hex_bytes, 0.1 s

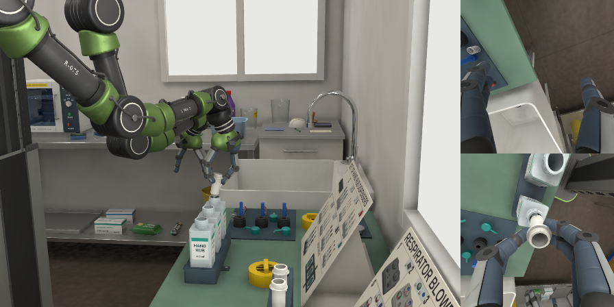R -45 375 1434, -24 97 -8, -93 -25 -28, 17, tips 0 -17 145, 12 17 147, -12 17 147. L -147 428 1746, 0 100 0, -82 0 57, 126, tips 0 75 145, 12 -74 147, -12 -74 147. Base. Camera 592, 0 20 98, 100 2 0

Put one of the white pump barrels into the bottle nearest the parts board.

8077F782B800800800FB1800800800800800800800800800800800800800800800000800800800800800800800800800800800800
